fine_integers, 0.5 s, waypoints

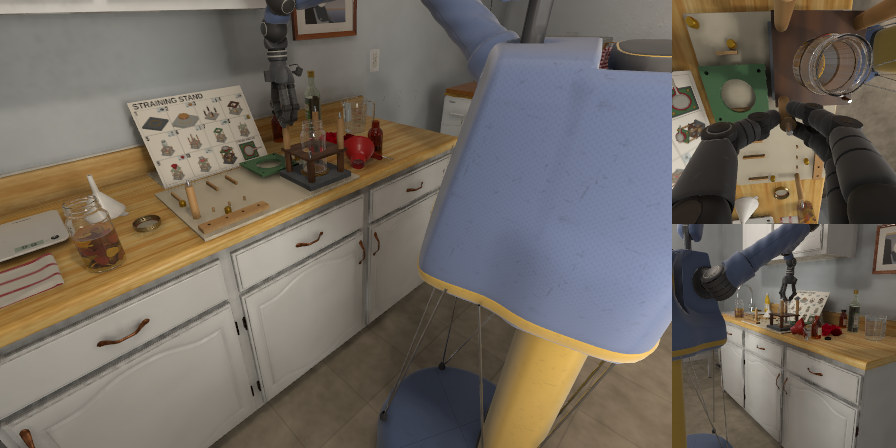R 749 -109 1121, -6 4 -100, -93 35 7, 8, tips 0 -16 175, 15 12 177, -15 18 178. Base. Camera -36 776 1426, 48 -71 -52, -84 -54 -2
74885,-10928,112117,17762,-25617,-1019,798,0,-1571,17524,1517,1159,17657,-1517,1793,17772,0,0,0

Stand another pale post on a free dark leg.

74904,-10930,112084,17766,-25622,-1025,3500,0,-2981,17645,1517,2928,17766,-1517,3052,17805,2,-2,2
